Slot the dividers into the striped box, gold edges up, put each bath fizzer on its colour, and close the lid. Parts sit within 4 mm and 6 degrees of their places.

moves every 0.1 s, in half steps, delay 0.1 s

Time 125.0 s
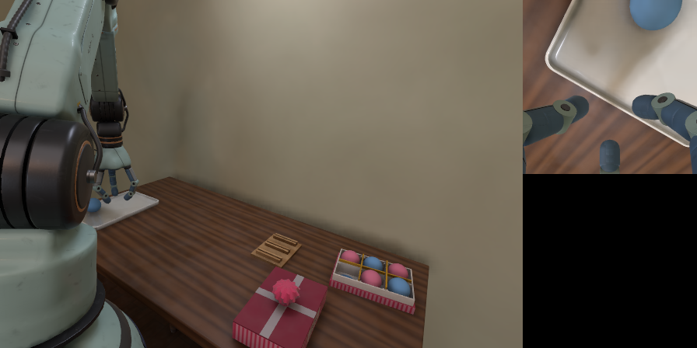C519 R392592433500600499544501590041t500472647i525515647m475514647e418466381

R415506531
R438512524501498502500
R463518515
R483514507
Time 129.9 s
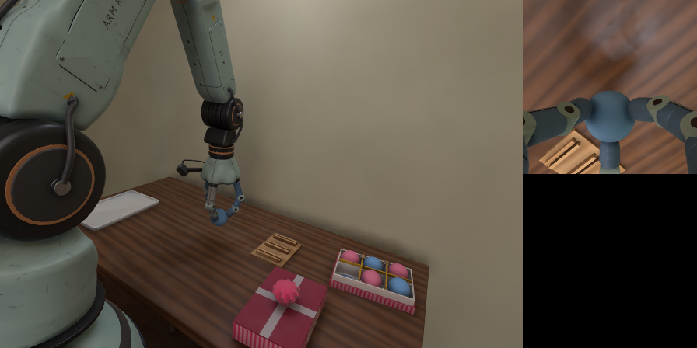C519 R479586403498600500528500596033t500475646i522513646m479512646e458450359

R600498465499496498500
R600500463499496498500
R600500465499496498500
R600500465499496498500
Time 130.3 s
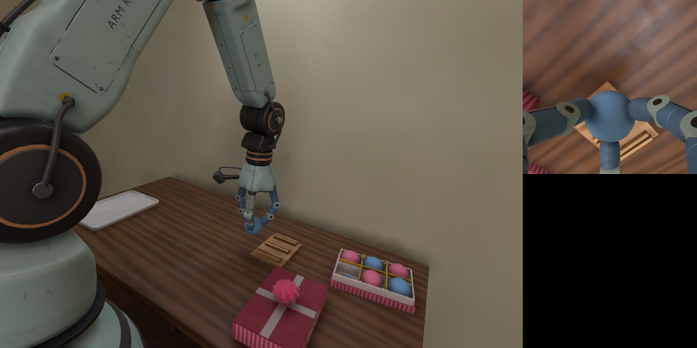C519 R501586395498600501525500597033t500475646i522513646m479512646e467452356

R601500463499496498500
R600500463499496498500
R600500465499496498500
R600498465499496498500
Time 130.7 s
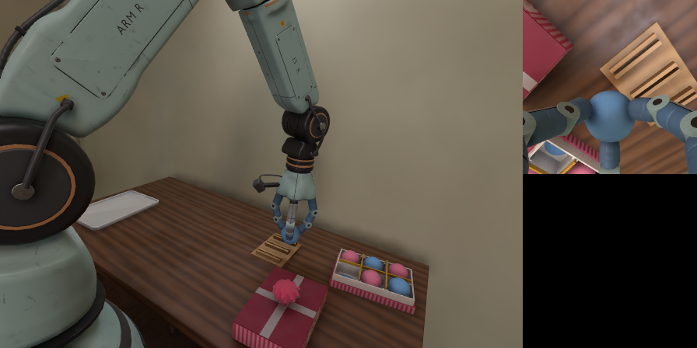C519 R523586387498600501521500598033t500475646i522513646m479512646e477455353

R600500463499496498500
R596502465499496498500
R591504469499496498500
R573510474
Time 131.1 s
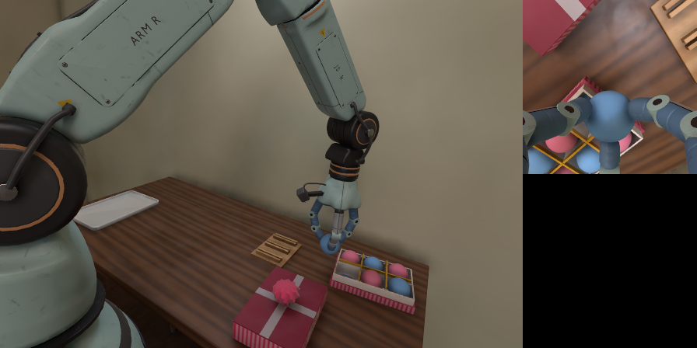C519 R544586379498600501518500598033t500475646i522513646m479512646e488461351

R547520484499498498500
R523518493
R507508497i488492494
hold
